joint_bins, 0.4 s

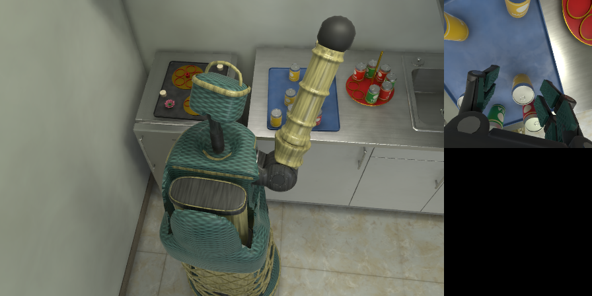R joints 153 13 -4 114 -17 -38 36, 663 -336 141, 1 -1 -100, -52 -85 0, 72. Torso joints 653. Base. Camera -691 -262 1602, 52 18 -83, 21 -98 -8

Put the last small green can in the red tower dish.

145 115 138 167 130 148 132 163 128 128 128 128
